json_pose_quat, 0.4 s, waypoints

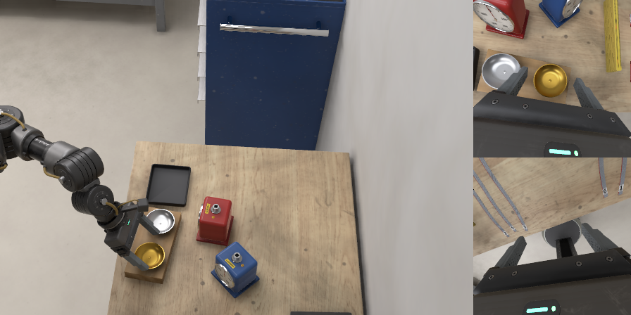R 456 33 169, 0 0 -100, 0 -100 0, 110. L 415 519 78, 57 0 -82, 1 -100 0, 91. Camera 727 -286 1508, -9 62 -78, 98 19 4
{"right": {"position": [0.456, 0.033, 0.169], "rotation": [0.000, 1.000, 0.000, 0.000], "gripper": 0.110}, "left": {"position": [0.415, 0.519, 0.078], "rotation": [0.000, -0.954, -0.003, -0.300], "gripper": 0.091}}

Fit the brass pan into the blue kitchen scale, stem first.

{"left": {"position": [0.416, 0.519, 0.046], "rotation": [0.000, -0.954, -0.002, -0.300]}}
